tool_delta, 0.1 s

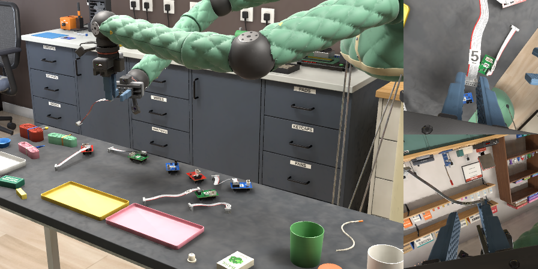R -276 521 1818, -21 0 -98, 98 -1 -21, 29. L -278 485 1718, 1 100 2, 32 -2 95, 16. Camera 1521, 0 34 94, 100 0 0

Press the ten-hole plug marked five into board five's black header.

R500500500500500500500 L517518492501499537484
